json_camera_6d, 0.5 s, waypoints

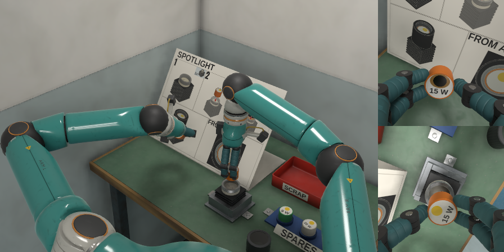R 112 110 1248, -1 85 53, -29 50 -81, 28, tips 0 -23 145, 12 22 146, -12 22 146. L -29 18 1365, 24 14 96, 95 17 -26, 28, tips 0 23 145, 12 -22 146, -12 -22 146. Base. Camera 911, 0 -83 -55
{"right": {"position": [0.112, 0.110, 1.248], "rotation": [0.956, 0.162, -0.246, -0.295, 0.505, -0.811], "gripper": 0.028, "thumb": [0.000, -0.023, 0.145], "index": [0.012, 0.022, 0.146], "middle": [-0.012, 0.022, 0.146]}, "left": {"position": [-0.029, 0.018, 1.365], "rotation": [0.194, -0.977, 0.093, 0.952, 0.165, -0.258], "gripper": 0.028, "thumb": [0.000, 0.023, 0.145], "index": [0.012, -0.022, 0.146], "middle": [-0.012, -0.022, 0.146]}, "base": [0.000, 0.000, 0.000]}

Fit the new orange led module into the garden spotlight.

{"right": {"position": [0.113, 0.123, 1.259], "rotation": [0.954, 0.166, -0.248, -0.299, 0.506, -0.809], "gripper": 0.013, "thumb": [0.000, -0.012, 0.141], "index": [0.012, 0.013, 0.144], "middle": [-0.012, 0.014, 0.144]}, "left": {"position": [-0.029, 0.018, 1.365], "rotation": [0.194, -0.977, 0.093, 0.952, 0.165, -0.258], "gripper": 0.013, "thumb": [0.000, 0.011, 0.141], "index": [0.012, -0.013, 0.144], "middle": [-0.012, -0.013, 0.144]}, "base": [0.000, 0.000, 0.000]}
